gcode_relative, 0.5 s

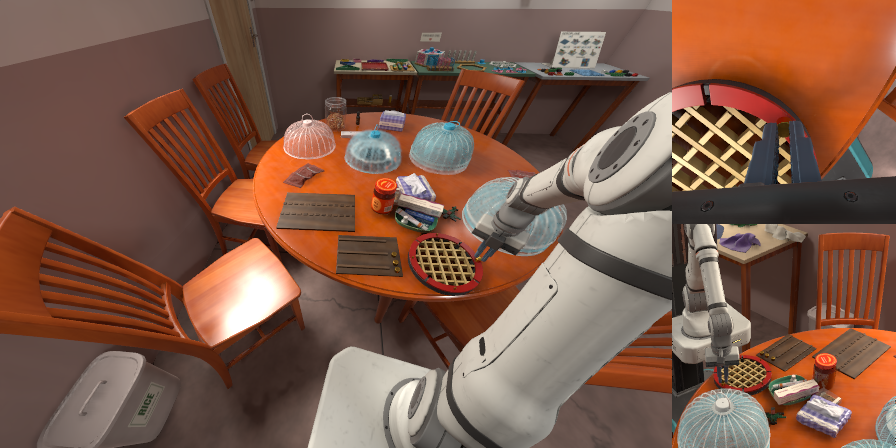R 484 -142 53, 0 0 -100, -47 -89 0, 9. Camera 1 171 597, 66 18 -73, 26 -96 0

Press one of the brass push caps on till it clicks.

G91 G1 X-0.2 Y0.1 Z-10.6 A0.0 B0.0 C0.0 S0.0
